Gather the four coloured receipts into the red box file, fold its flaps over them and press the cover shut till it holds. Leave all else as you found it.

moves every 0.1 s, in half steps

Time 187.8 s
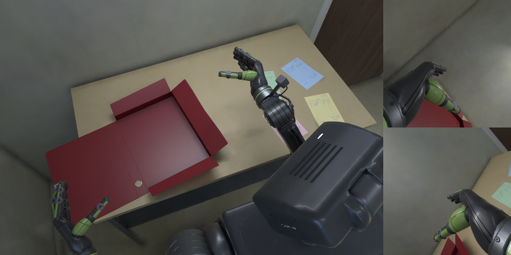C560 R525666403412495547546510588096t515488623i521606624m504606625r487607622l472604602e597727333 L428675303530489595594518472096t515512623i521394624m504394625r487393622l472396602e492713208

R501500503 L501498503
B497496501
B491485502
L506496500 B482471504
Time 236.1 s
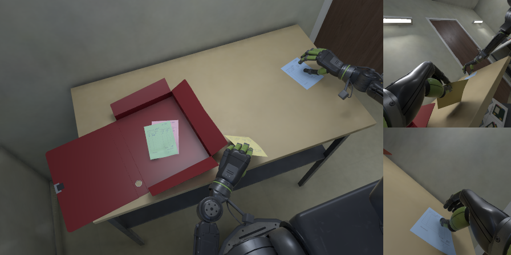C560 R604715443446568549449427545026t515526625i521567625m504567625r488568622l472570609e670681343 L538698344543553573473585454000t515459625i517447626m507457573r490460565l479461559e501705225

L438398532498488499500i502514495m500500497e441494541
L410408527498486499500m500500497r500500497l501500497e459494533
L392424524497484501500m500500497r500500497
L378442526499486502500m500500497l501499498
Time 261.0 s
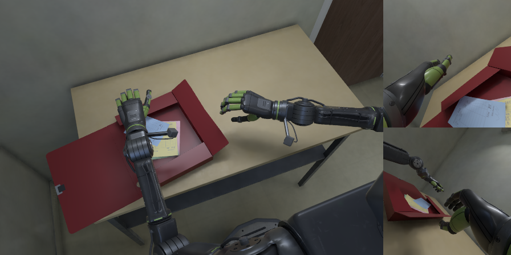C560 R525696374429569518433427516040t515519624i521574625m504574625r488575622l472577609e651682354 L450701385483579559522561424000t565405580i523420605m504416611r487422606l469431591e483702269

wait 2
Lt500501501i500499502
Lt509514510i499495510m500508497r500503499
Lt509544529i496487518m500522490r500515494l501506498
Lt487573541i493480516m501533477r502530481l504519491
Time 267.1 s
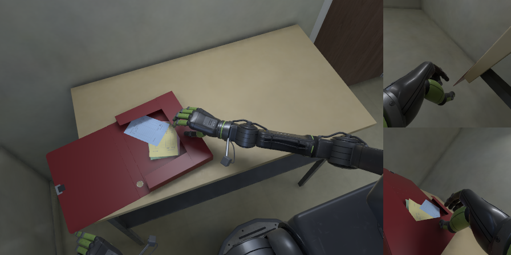C560 R485709370433570526435428525038t515521625i521574625m504574625r488575622l472577609e609698339 L413724285413534537527594478019t515477624i515430625m506457575r490460566l478461559e525711230

R502502501 L495498509
Rt500494500 L488496521t500494500i500505500
L479498531
R502502501t500494501 L475498537
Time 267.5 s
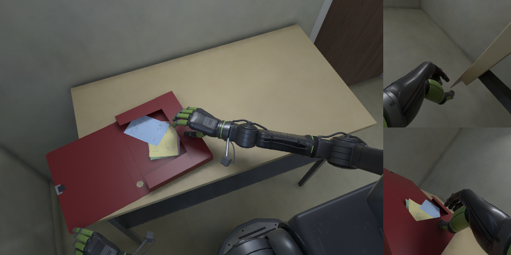C560 R485709370433570526435428525038t515521624i521574625m504574625r488575622l472577609e609698339 L410724288413534537527594478013t515473624i516433625m506457574r490460566l478461559e522712233

Rt500493501 L480496529t500496500i500505500
L489496517t500496500i500505500
L497496507t500496500i500505500
Rt500493500 L501494503t500496500i500505500
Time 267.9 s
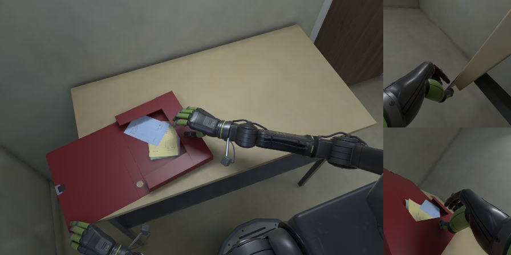C560 R485709370433570526435428525039t515521624i521574625m504574625r488575622l472577609e609698339 L407724293413534537527594478006t515468624i516439626m506457574r490460566l478461559e519712237

L502492501t499496500i500505500
Rt500492500 L503492499t499500500i501505500
Rt500492501 L503490499t500501500i501506500
L502484501499502502500i500506500
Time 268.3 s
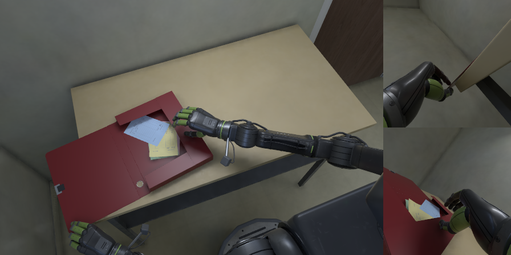C560 R485709370433570526435428525039t515520624i521574625m504574625r488575622l472577609e609698339 L407723293413534537527594478001t515467625i517445626m506457574r490460566l478461559e519712237

Rt499492501 L504466501497504507500t500497499i500503499
Rt499491501 L509444505494506515500t501492498i501505497m500500498r500500499l500500499
L519416512492510527500t501488497i501507496m501500497r500500497l501500497
L529396518487514540500t501488497i501507496m501500497
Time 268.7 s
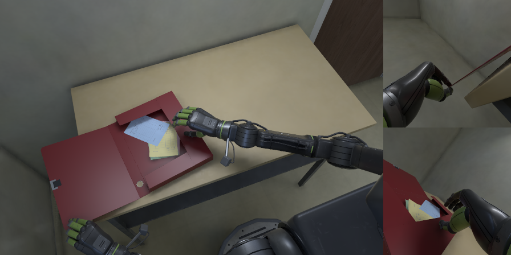C560 R485708370433570526435428525039t515520624i521574625m504574625r488575622l472577609e609698339 L408711294412525539515595473000t514464624i517450625m506457573r490460565l479461558e518711232

Rt500491501 L539390526480516550500i502508496m500500497r500500497l501499497
L548396532477516560500t502491497m500500497r500500497l501500498
L557406535476516566500m500500497l500500498
L565414538476516568500m500500497r500500497l500500498
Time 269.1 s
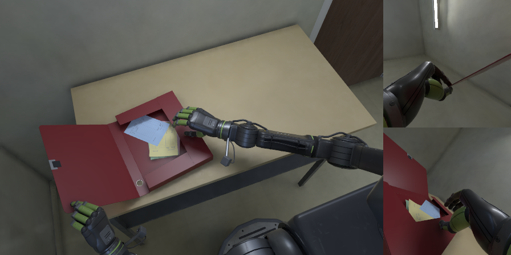C560 R485708370433570526435428525040t515520625i521574625m504574625r488575622l472577609e609698339 L419688300412494548472587459000t515462624i518450624m506457569r490460561l479460555e514708224

L573424544475516570500m500500497l500500498e464478465
L582434549473514569500
Rt501491500 L591446553473514569500m500500497r500499498l500499498
L597458555472514566500
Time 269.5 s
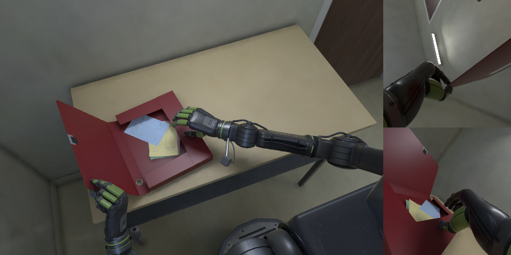C560 R485708369433570526435428525040t515520624i521574625m504574625r488575622l472577609e609698339 L437673310429463560431552450000t515462623i518450624m506457566r490459559l479460553e508703218

Rt501490500 L602472559470514566500
L603484560471514564500m500499498r500499498l500499499
L603496560471514557500
L603504560470512555500
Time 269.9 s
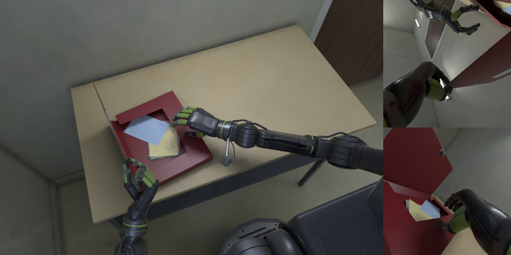C560 R485708370433570526435428525040t515519624i521574625m504574625r488575622l472577609e609698339 L460668322456450575413504452000t515462623i518450624m506456563r490458556l478459551e501698212

L602516559470510550500t502492498i500508497m500499500r499499499
Rt500491501 L592524555472510545500
L569524542476508534500
L545518528482504523500
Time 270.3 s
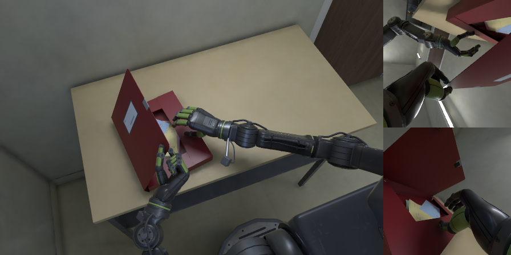C560 R485708369433570526435428525041t515519624i521574625m504574625r488575622l472577609e609698339 L480672333477455586414467460000t514461623i517450624m506455563r490457556l478458551e489690209

R502506501 L522510515490502513500
hold
L499500504
hold
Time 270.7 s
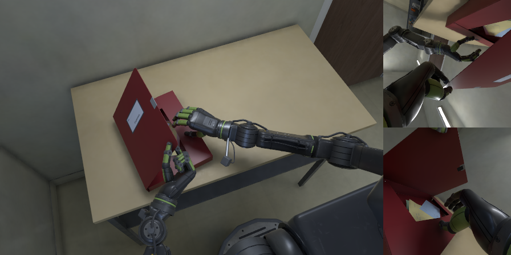C560 R485708369433570526435428525040t515519624i521574625m504574625r488575622l472577609e609698339 L484674335481457588416461462000t514461623i517450624m506455563r490457556l478458551e485687209

R506504502 L500502504
R523490513 L515514512493502506500
R546478526 L530530522487504516500
R578474543t500495500 L549546534480504524500
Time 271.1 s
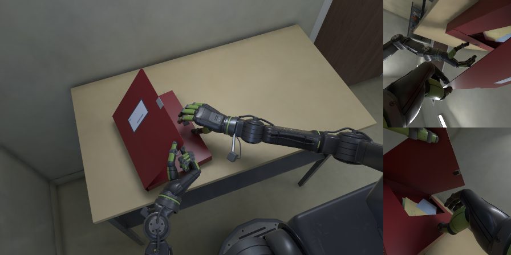C560 R492705373434570527435428525048t515511625i521574625m504574625r488575622l472577609e614697343 L488679338486461591419452466000t514461624i517450624m506455563r490457556l478458551e481685210

R597476553t500504500e594468550 L561554537476506529500t504492498
R590482546t500507499 L548546525480506524500
R569486531500502500500t500507499 L529536513485504518500
R558488521500504500500 L522530509489502513500
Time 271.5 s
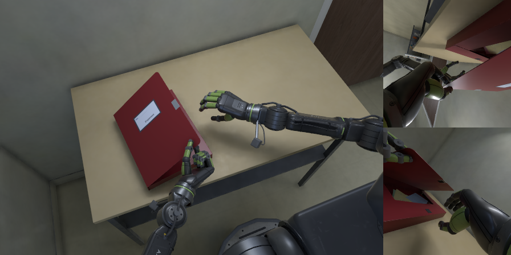C560 R510702382434570527435429526042t515518624i521574625m504574625r488575622l472577609e631691350 L498689344494471596427436476000t515462624i517450624m506455563r490457556l478458551e462670221

R557486520501504503500 L520528508489502513500
R569484521501508503500 L520532510487502512500e454452562
R586484521502516501500 L518540509486502514500e473476552
R598480519502520501500 L520546508484504513500e484492547
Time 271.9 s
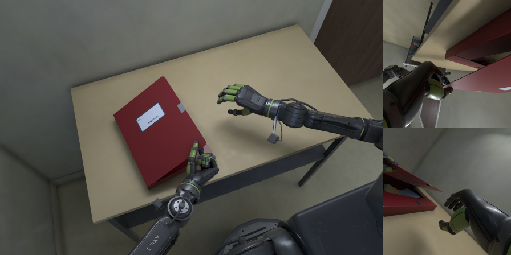C560 R526699387436569534438428531041t515519624i521574625m504574625r488575622l472577609e644691348 L503697346498479598433428483000t515462624i517450624m506455563r490457556l478458551e452660233

R609476517501526503500 L519546505484504513500e488498541
R622474518501530503500 L516548504483504511500
R630474519504532501500e587498442 L512540502486504508500
R630474519504532501500e585490441 L508530501490502505500
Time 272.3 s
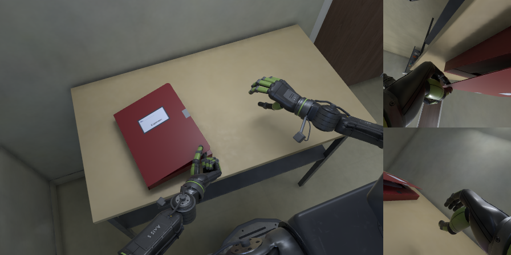C560 R552694391444567548448426542041t515519624i521574625m504574625r488575622l472577609e663692336 L506707347502489599438422493000t514462624i517450624m506455563r490457556l478458551e451661241

R630472519503534503500e580486439 L506526500490502503500
R630472519503534503500e576480437 L504524500493502502500t503493498i501506498
R626474519502532501500e569474439 L503512499496500500500t501497499i500502499
R619476519502530501500e561470442 L503500497t500501500i500499500
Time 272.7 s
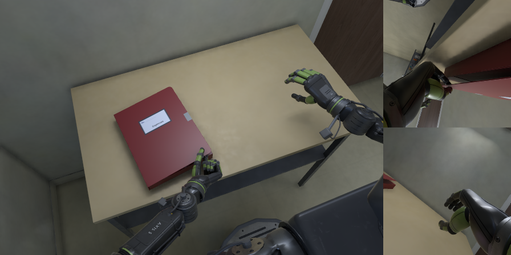C560 R580688395455565561461424552041t515519624i521574625m504574625r488575622l472577609e679687323 L507711348503494600439421497000t514462624i517449624m506455563r490457556l478458551e450661244

R595482516502524501500e546476454 L504494495t501503500i500497500
R564488512502518501500e528484468 L504494489t501505500i499495500
R534492507e513492484 L503496486
R512496502500504500500e504498495 L503498486t500502500
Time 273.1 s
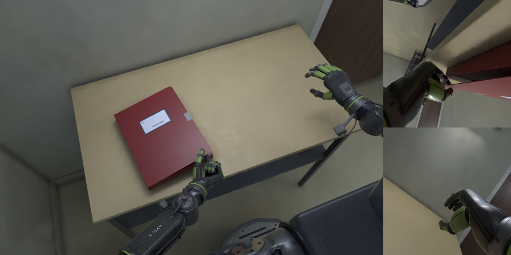C560 R593686397461564566467423555041t515519624i521574625m504574625r488575622l472577609e687683316 L507710345503494600439421497003t514467624i516444624m506455563r490457556l478458551e450660243

R502500501500502500500e500502500 L506502485i500499500
L506502485
L505502487
L504502489
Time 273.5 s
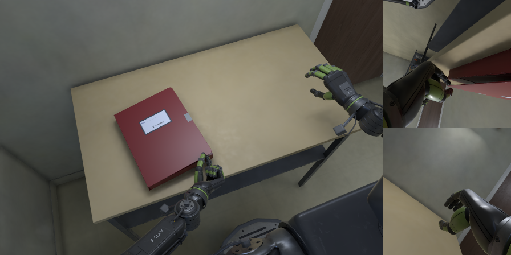C560 R593686397462564566467423555041t515519624i521574625m504574625r488575622l472577609e687683316 L508711342503494600439421497003t514467624i516444624m506455563r490457556l478458551e451661241

L504502489
L505500487t501496500i500501501m500502511r500502510l501503509
L506482485
L506460485t501496501i500502501
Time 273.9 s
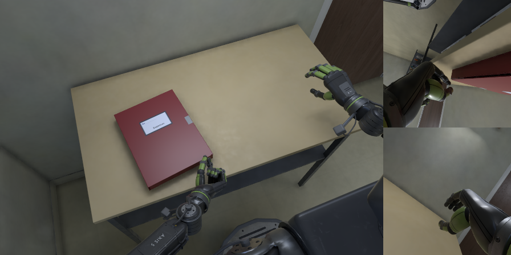C560 R593686397462564566467423555041t515519624i521574625m504574625r488575622l472577609e687683316 L509709340502494600439421497000t515464624i516444625m506457573r490460565l479462559e451660239

L496440509494494489500t500496500i500504500
L485432539487488473500t500496500i500505500
L473452564478478453500t500495500
L466484577467470436500t500498499
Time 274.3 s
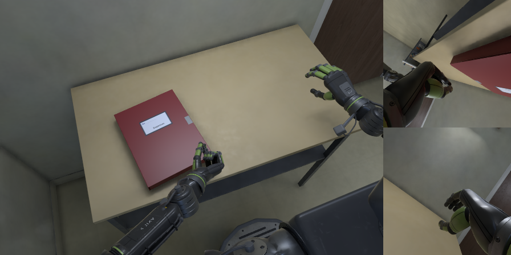C560 R593686397462564566467423555041t515519624i521574625m504574625r488575622l472577609e687683316 L505699349492509599421439499000t515460625i516448626m506457574r490459566l479462560e448653243

L464502582462468427500t501492497i502508497m500500498r500500499l500499498
L465504579464468428500t500495498i501506498m500500497r500500497l501500497
L472502562471474443500m500500497l501500497
L482500540480484462500m500500497r500500497l501500498
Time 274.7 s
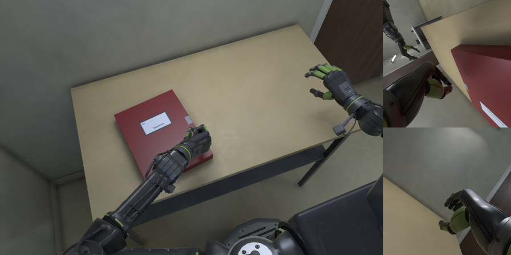C560 R593686398462564566467424555041t515519624i521574625m504574625r488575622l472577609e687683316 L498702364484540590403478492000t515460624i517449626m506457571r490460563l479461557e446650257

R501498498 L487498529487488472500m500500497r500499498l500499498
L490498526489488474500r500499498
L489500528489488474500l500499499
L488500530487488473500
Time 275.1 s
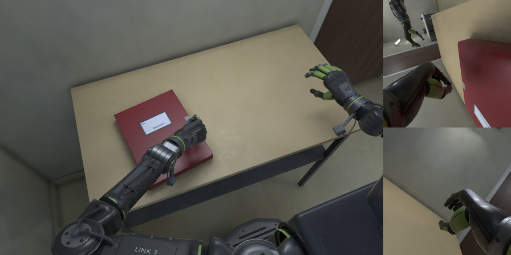C560 R593686398462564566467423555041t515519624i521574625m504574625r488575622l472577609e686683316 L496703369486551584401496485000t515460624i517449626m506457568r490459561l479460555e446642265

L481502538484486468500
L473506547479482460500e526422592
L476518540481484467500t501496499i501504499e522472564
L488532521486490480500e511510532
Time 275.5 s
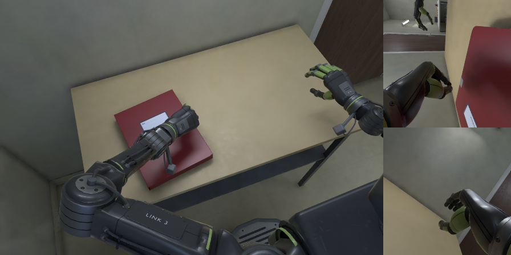C560 R593686398462564566467424556041t515519624i521574625m504574625r488575622l472577609e686683316 L492707378491566575405517474000t515460624i517448626m506457568r490459561l479460555e450628283

L494530504493496491500e503526514
Le499516502
hold
hold
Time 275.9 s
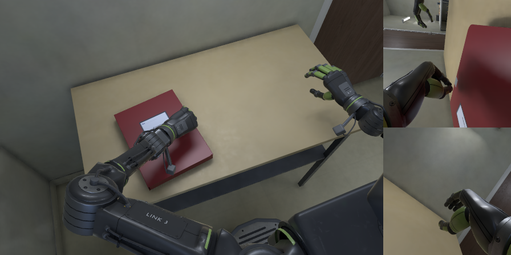C560 R592686398462564566467423555041t515519624i521574625m504574625r488575622l472577609e686683316 L491710378492568573406519473000t515460624i517449626m506457568r490459561l479460555e451631284

Lt500496498
hold
L500502500
L501512503500498500500t500496499
L500520504
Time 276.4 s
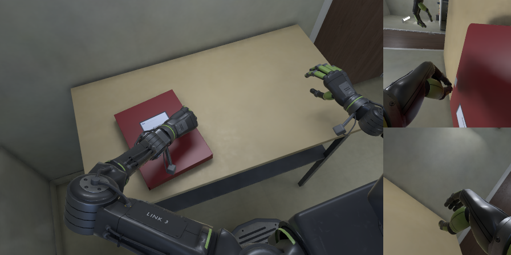C560 R593686398462564566467423555041t515519624i521574625m504574625r488575622l472577609e686683316 L491711379492568573406519472000t515460624i517449626m506457568r490459561l479460555e451632284

L501524503t500496499
L500524500
L501522498i501503499
L500524496t503492497i501508497
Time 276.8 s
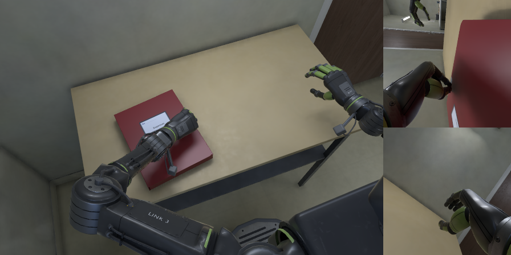C560 R593686397462564566467423555041t515519624i521574625m504574625r488575622l472577609e686683316 L491714380492567574406519472000t512460624i517449625m506457568r490459561l479460555e451636285

L499526497t504489496i502511495m500499498r500499498l500499498
Lt504490497i502509496m500500497r500499497
L498526495i502507497m500500497l500499498
L496528494t504490498m500499498
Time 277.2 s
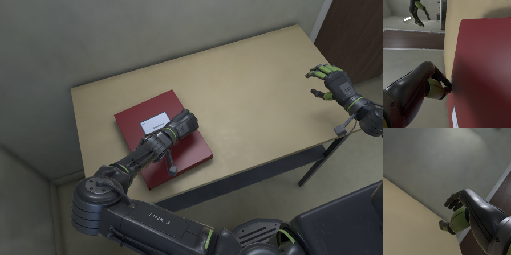C560 R593686397462564566467423555041t515519624i521574625m504574625r488575622l472577609e686683316 L492714380492566575406520473000t512460624i517451625m507456565r490458558l478459553e451637285

Lt504491498i501506498
Lt503492499i500504499m500500501r500500501l501501501
Lt504495500i500502500m500501504r500501503l501501502
Lm500501505r500501504l501501503
L499522497t504495499i501504499m500500504r500501503l501501502
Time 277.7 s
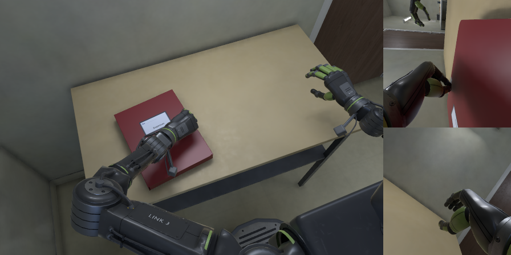C560 R593686397462564566467423555041t515519624i521574625m504574625r488575622l472577609e686683316 L491714379492565575406520473000t511458625i517449625m506456568r490459561l479460555e451637285

L499498497t504504500i500496501m500500503r500500502l500501502e498498495
L498468495496496499500t504518501i499481502m500500504r500500502l500501502e489492472
L492428488501486487500t504523501i498475501m500500504r500500502l500500504e478492440
L485408477506478479500t501522499i498476499r500500502l500500502
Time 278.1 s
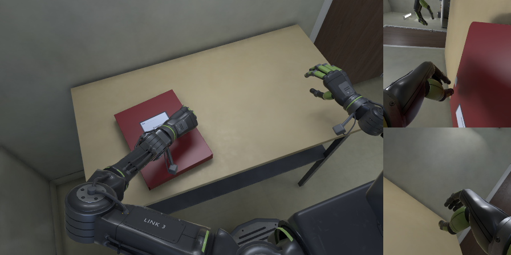C560 R593686398462565566467424556041t515519624i521574625m504574625r488575622l472577609e687683316 L491707379491567574408523468012t515472626i516435628m506456573r490459564l479461558e449636279

L488438476505480483500t500513499i499486497r500500502l500500502
L492474482502488488500
L494492489504490491500r500501501
L492494493504490491500
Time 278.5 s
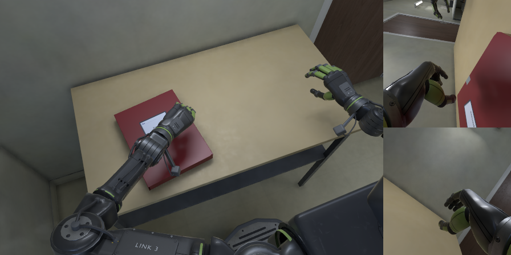C560 R593686397462564566467423555041t515519624i521574625m504574625r488575622l472577609e687683316 L488699375489566574416533458032t515485625i515421625m506456574r490459566l478461560e446641267

L494496489501490492500
L495492490503490493500
L494494487503492493500
L498494489504492491500e509544467
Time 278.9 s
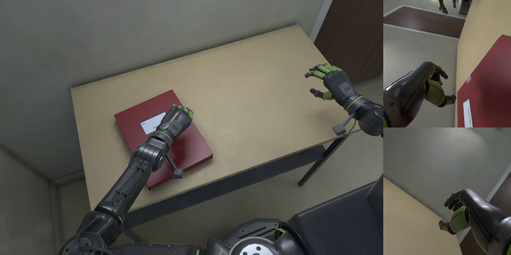C560 R593686398462564566467423555041t515519624i521574625m504574625r488575622l472577609e687683316 L487698373488566574421539453032t515486625i515421625m506456574r490460566l479461560e446649260

L497492490504492491500e515560463
L492494486501490492500e515560461
L492492488503490493500
L492490488504488491500
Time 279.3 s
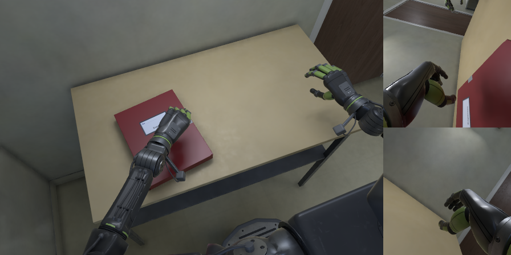C560 R593686398462564566467423555041t515519624i521574625m504574625r488575622l472577609e687683316 L485696371487565575428545448032t515486625i515421625m506456574r490460566l479461560e449660253

L491490484504482484500
L487488478506478479500e533564455
L484486475506476479500e535560454
L484486475506474479500e540558458
